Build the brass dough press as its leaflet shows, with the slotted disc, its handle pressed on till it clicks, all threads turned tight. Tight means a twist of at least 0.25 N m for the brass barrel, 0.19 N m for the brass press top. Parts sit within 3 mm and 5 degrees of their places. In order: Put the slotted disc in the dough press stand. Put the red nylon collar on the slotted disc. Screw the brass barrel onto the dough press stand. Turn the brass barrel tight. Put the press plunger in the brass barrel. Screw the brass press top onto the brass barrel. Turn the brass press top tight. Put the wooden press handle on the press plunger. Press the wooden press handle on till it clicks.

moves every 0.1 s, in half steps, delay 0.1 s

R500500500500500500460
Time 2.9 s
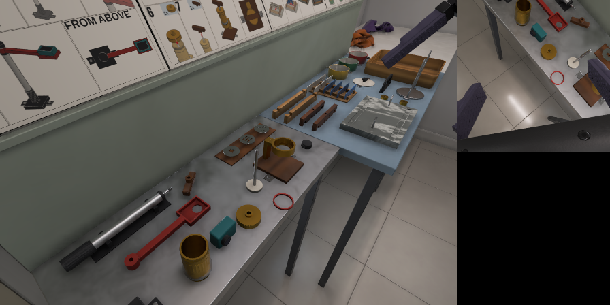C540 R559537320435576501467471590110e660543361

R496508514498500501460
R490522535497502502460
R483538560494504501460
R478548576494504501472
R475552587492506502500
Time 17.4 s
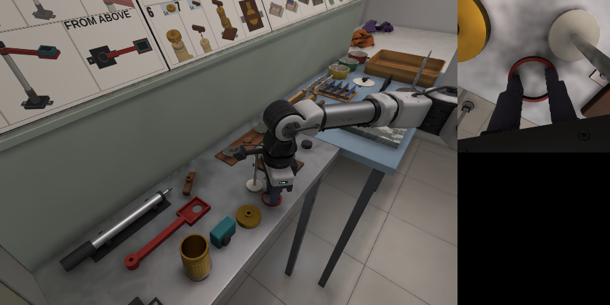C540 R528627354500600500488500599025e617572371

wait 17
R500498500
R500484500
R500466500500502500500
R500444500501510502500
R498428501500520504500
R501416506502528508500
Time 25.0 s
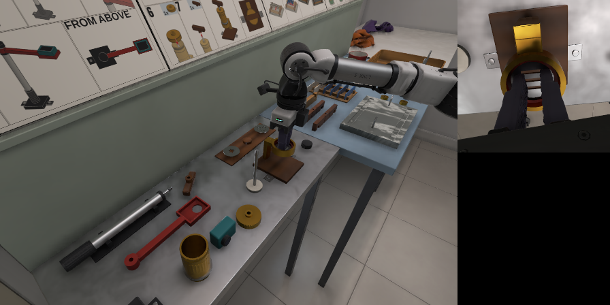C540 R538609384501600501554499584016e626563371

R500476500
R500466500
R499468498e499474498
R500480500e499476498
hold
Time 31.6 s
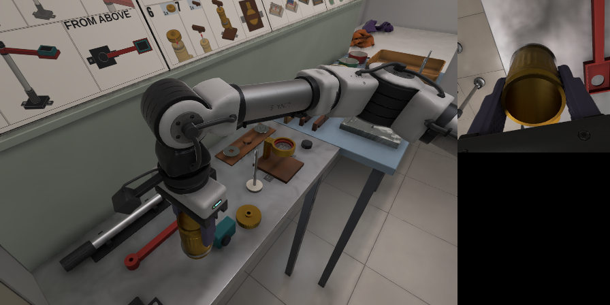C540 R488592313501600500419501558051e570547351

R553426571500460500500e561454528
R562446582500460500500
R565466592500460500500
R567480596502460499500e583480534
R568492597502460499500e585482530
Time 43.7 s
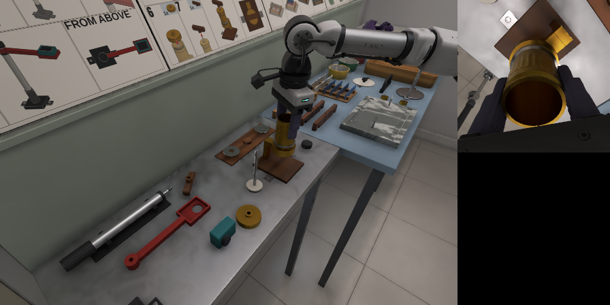C540 R538596384501600499487501599051e627545369

R500500500500618500500
R500500500500618500500
R500500500500618500500
R500500500500618500500
R500500500500618500500
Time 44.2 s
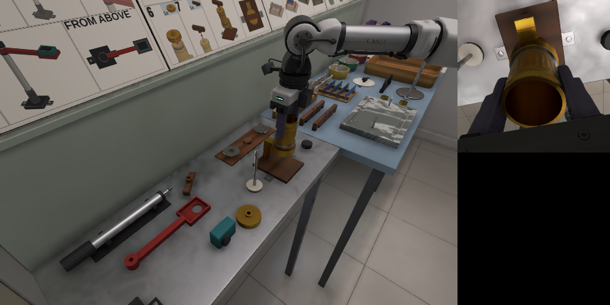C540 R538596384501600499578500562051e627539367

R500500500500618500500
R500500500500616500500e498488497
R500500500500616500500e499506503
R500500500500618500500
R500500500500618500500e497498499
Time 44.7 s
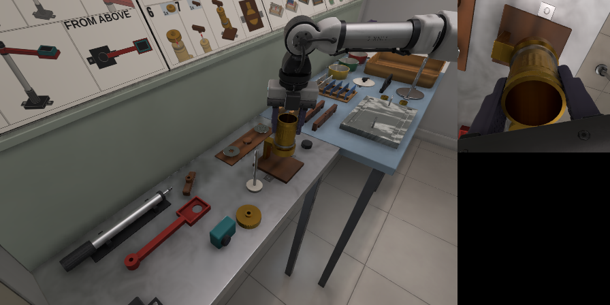C540 R538596384501600499594499466051e627536366

R500500500500618500500e499508503
R498500501500618500500
R498498501500618500500
R498498501500594500500
R498498501500550500500
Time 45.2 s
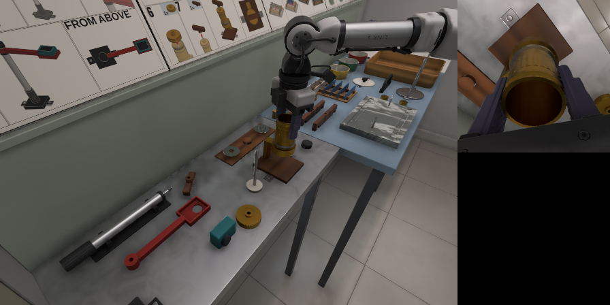C540 R538596384501600499524499403051e626534365

hold
hold
hold
R498498501500500500511
hold
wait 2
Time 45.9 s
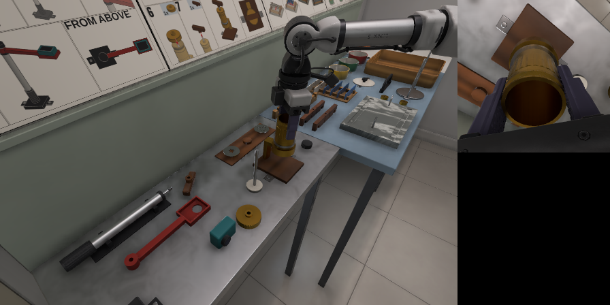C540 R538596384501600499517499402059e626534365

hold
hold
R500500500500474500500
R500500500500430500500
R500502500500396500500
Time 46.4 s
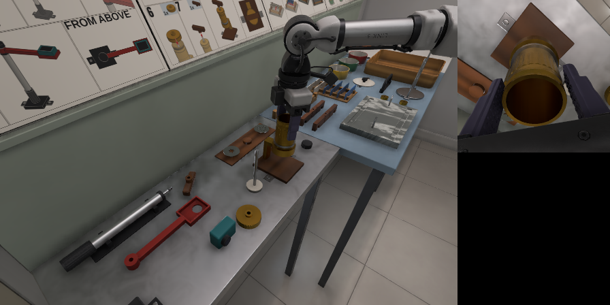C540 R538596384501600499537499407062e626535366

R500502500500384500500
R502500499500384500500
R500500500500384500500
R502500499500382500500
R500500500500382500500
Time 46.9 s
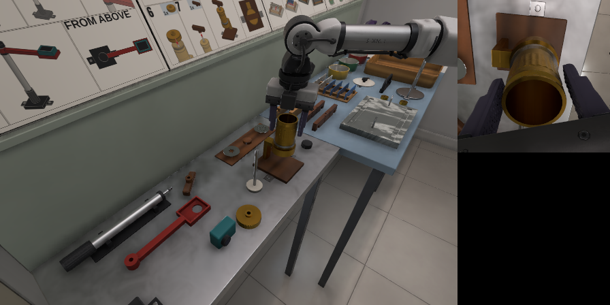C540 R538596384501600499599499483062e627541368

R500500500500382500500
R500500500500382500500e499528507
R500502500500382500500
R500502500500382500500
R500500500500382500500
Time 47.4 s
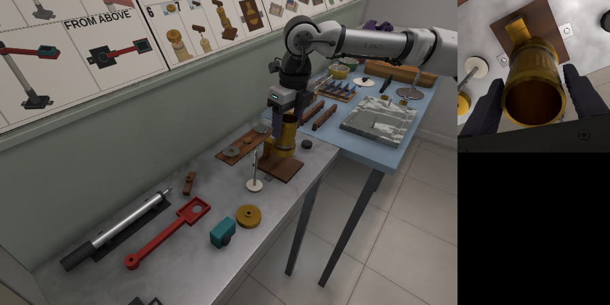C540 R538596384501600499566500576062e626547369

R500500500500384500500
R500500500500384500500
R500500500500382500500
R500500500500382500500
R500500500500382500500
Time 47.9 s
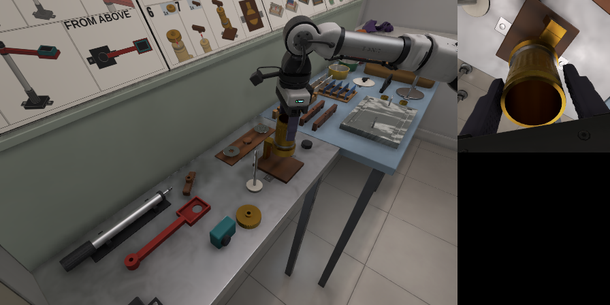C540 R538596384501600499470501595062e626550370

R500500500500382500500
R500500500500382500500
R500500500500382500500
R500500500500382500500e503490498
R500500500500382500500
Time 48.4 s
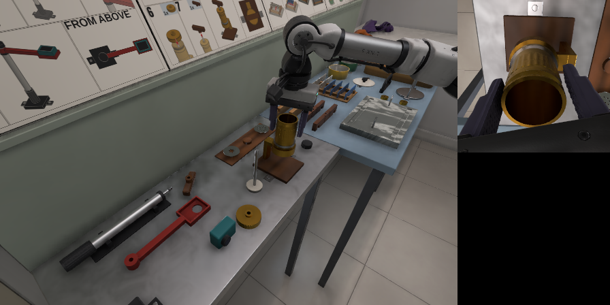C540 R538596384501600499403501523062e626552370

R500500500500384500500
R499502498499384498500
R500500500500382500500
R500498500500382500500
R501500502500382500500
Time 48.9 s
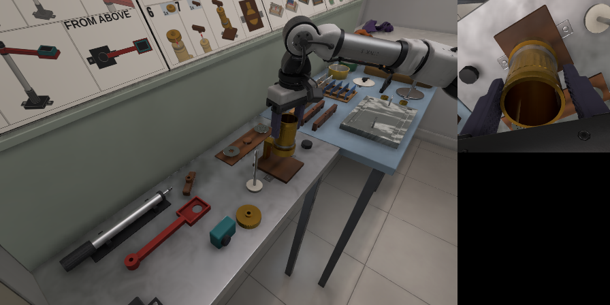C540 R538596384501600499429500429062e626553370

R500502500500406500500
R500502500500450500500
hold
hold
hold
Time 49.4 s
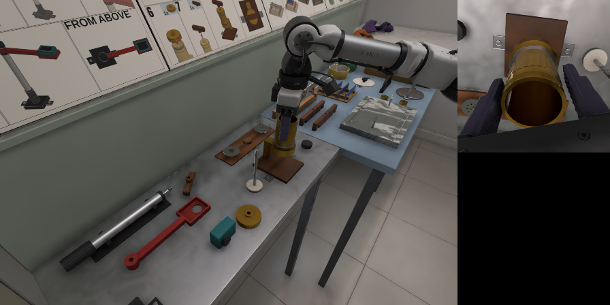C540 R538596384501600499465500406062e625554371

R500500500500500500483
hold
hold
hold
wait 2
R500500500500526500500
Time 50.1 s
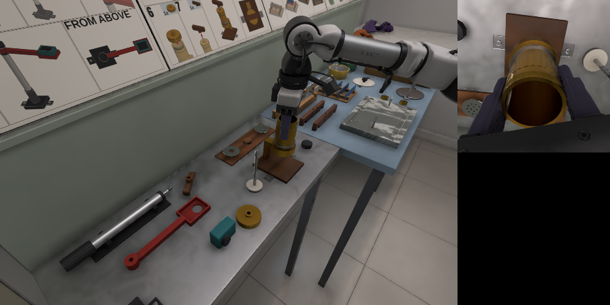C540 R538596384501600499465500406051e625554371

R500500500500568500500
R500500500500604500500
R500500500500616500500
R500500500500618500500
R500500500500618500500
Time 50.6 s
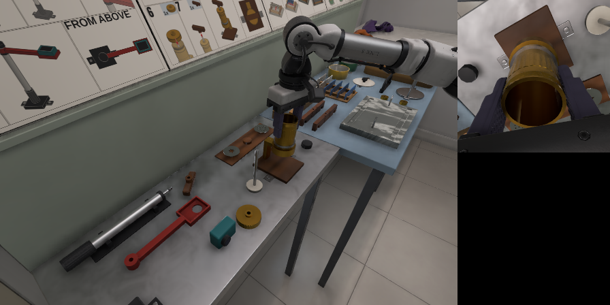C540 R538596384501600499408500461051e626552370

R500500500500618500500
R500500500500616500500
R500500500500616500500
R500500500500618500500
R500500500500618500500
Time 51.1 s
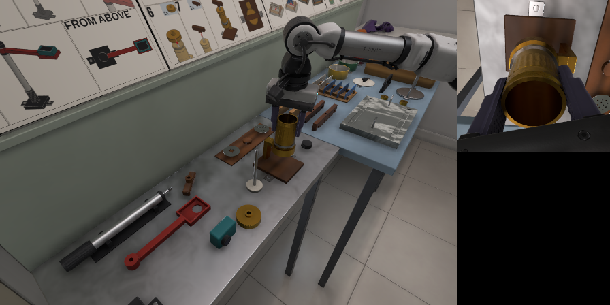C540 R538596384501600499418501558051e626548369

R500500500500618500500
R500500500500618500500
R500498500500618500500
R500498500500618500500
R500498500500618500500
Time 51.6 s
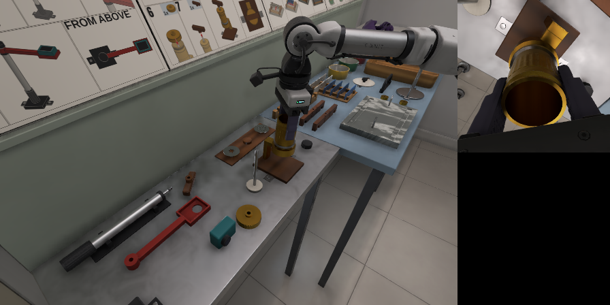C540 R538596384501600499507501600051e627544368

R500498500500618500500
R500498500500618500500
R500498500500618500500
R500498500500618500500
R500498500500616500500
